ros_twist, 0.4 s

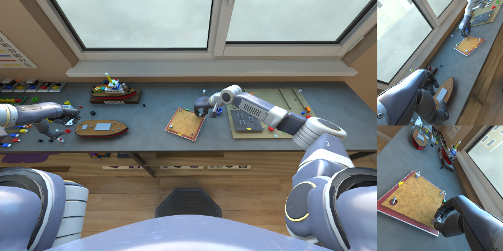R 550 -66 42, 5 0 -100, 49 87 3, 5, tips 15 37 125, 24 57 125, 6 57 126, -10 43 56, -22 42 51. L 344 420 232, 0 -1 -100, -88 48 0, 21, tips 17 -22 107, 17 -72 108, 6 -43 74, -10 -40 66, -21 -39 60. Base. Head 0 57. Camera 102 1 630, 54 0 -84, 0 -100 0

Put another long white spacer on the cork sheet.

right_twist: {linear: {x: -0.001, y: 0.000, z: -0.030}, angular: {x: 0.00, y: 0.00, z: 0.00}}
right_gripper: {position: 0.005}
right_thumb: {thumb_x: -0.002, thumb_y: -0.031, thumb_z: 0.009}
right_index: {index_x: 0.003, index_y: 0.018, index_z: 0.005}
right_middle: {middle_x: -0.002, middle_y: 0.015, middle_z: 0.006}
right_ring: {ring_x: 0.000, ring_y: 0.000, ring_z: 0.000}
right_little: {little_x: 0.000, little_y: 0.000, little_z: 0.000}
left_twist: {linear: {x: 0.000, y: 0.000, z: 0.000}, angular: {x: 0.00, y: 0.00, z: 0.00}}
left_gripper: {position: 0.021}
left_thumb: {thumb_x: 0.000, thumb_y: 0.000, thumb_z: 0.000}
left_index: {index_x: 0.000, index_y: 0.000, index_z: 0.000}
left_middle: {middle_x: 0.000, middle_y: 0.000, middle_z: 0.000}
left_ring: {ring_x: 0.000, ring_y: 0.000, ring_z: 0.000}
left_little: {little_x: 0.000, little_y: 0.000, little_z: 0.000}
cmd_vel: {linear: {x: 0.000, y: 0.000}, angular: {z: 0.000}}
head: {pan: 0.00, tilt: 0.00}
